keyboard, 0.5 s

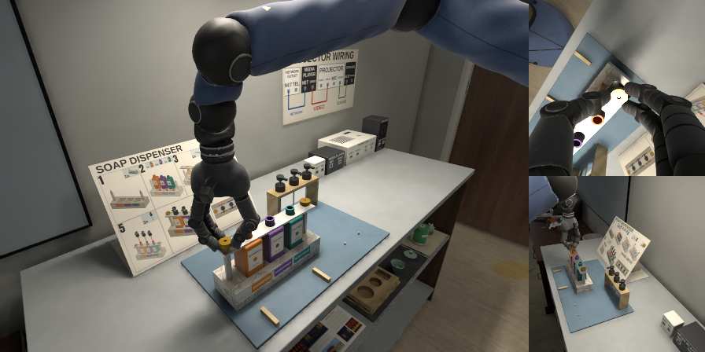R -88 353 462, 0 100 0, -98 0 22, 17, tips 0 -20 176, 15 20 178, -15 19 178. Base. Camera 1341, -1 42 91, 100 3 0

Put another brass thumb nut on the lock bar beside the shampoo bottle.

> a1 r2 w2 q42 z6 thumb 0 -5 1 index 0 5 1 middle 0 4 1
